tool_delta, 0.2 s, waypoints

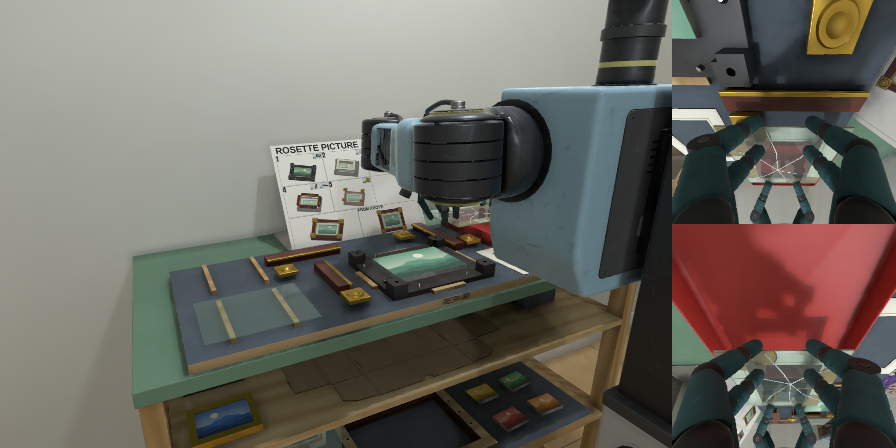R 438 325 1145, -37 91 -17, 40 0 -91, 44, tips 19 -30 131, 19 30 131, -19 30 131, -19 -30 131. L 272 326 1072, 37 92 16, -41 0 91, 44, tips 18 30 131, 19 -30 131, -19 -30 131, -19 30 131. Base. Camera 416, -1 31 95, 100 2 0

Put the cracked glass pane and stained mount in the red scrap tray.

R496500502500499499502t499499500i500500500m500500500r500500500 L496499501499499499501t499501499i500501501m500500500r500500500 B500489500
